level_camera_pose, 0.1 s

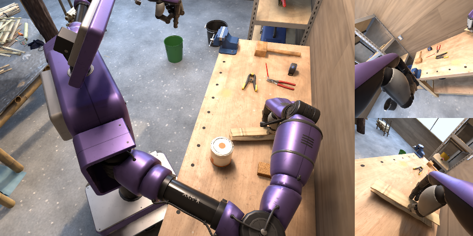R 381 994 711, 0 100 3, 3 -3 100, 23, tips 24 59 217, 37 104 220, 7 112 220, -22 102 213, -48 105 191. L -70 748 1314, 17 98 4, -96 17 -22, 0, tips 36 -76 141, 31 -80 217, 10 -76 130, -18 -71 116, -39 -68 105. Camera 1086, -6 78 63, 100 8 0
R595749428500600503503497600023t500500500i500500500m500500500r500500500l500500500 L482687578517598504404517478000t500500500i500500500m500500500r500500500l500500500

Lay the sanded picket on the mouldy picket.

R595750428500600503504498600008t505527491i499484495m500491497 Lt500499500i499496502
